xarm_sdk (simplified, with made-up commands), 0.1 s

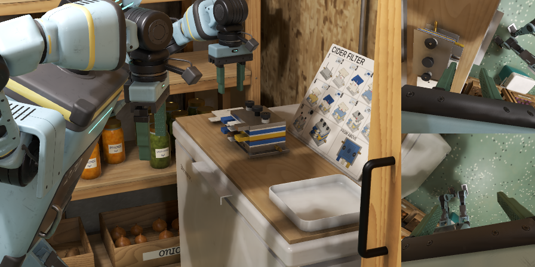R 354 -247 302, 0 0 -100, 0 -100 0, 110. L 417 368 221, -1 0 -100, -82 -58 1, 46. Base. Camera 648 -1357 748, -17 92 -35, 98 17 -3
right.set_servo_cartesian([354.4, -247.0, 302.3, -179.9, -0.1, 0.0])
right.set_gripper_position(850)
left.set_servo_cartesian([416.8, 367.7, 220.6, 179.4, 0.3, -54.8])
left.set_gripper_position(354)
base.move(0.0, 0.0, 0.0)

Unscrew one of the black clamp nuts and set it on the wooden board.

right.set_servo_cartesian([354.4, -247.1, 302.0, -180.0, 0.0, 0.0])
left.set_servo_cartesian([428.1, 416.9, 202.6, 179.6, 0.1, -64.2])
base.move(0.0, 0.1, 0.0)
